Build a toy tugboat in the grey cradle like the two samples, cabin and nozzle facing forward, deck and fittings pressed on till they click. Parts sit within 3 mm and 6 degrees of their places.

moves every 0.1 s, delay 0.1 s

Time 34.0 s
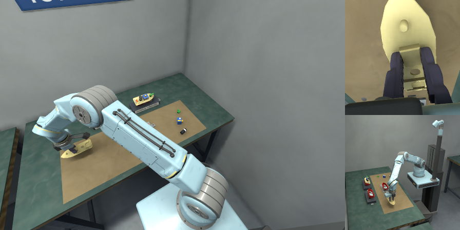C548 R379660335500600500456500590020e447566320

R529486511500537500500
R529490511499537500500
R528493510499537499500
R528496510500537499500
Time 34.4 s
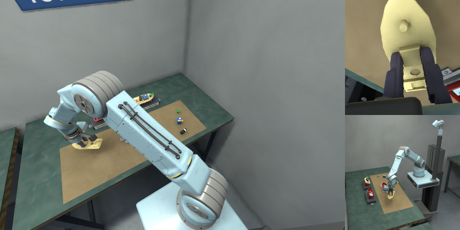C548 R392655339500600500512500599020e454556318

R527497510500537500500
R528498511500537500500
R529498511500537499500
R528499510500537499500
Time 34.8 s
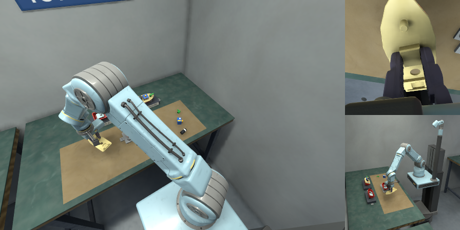C548 R406654344500600500569500573020e458549316

R528499511500538500500
R528500511500537500500
R528500511500537500500
R528500511499537500500
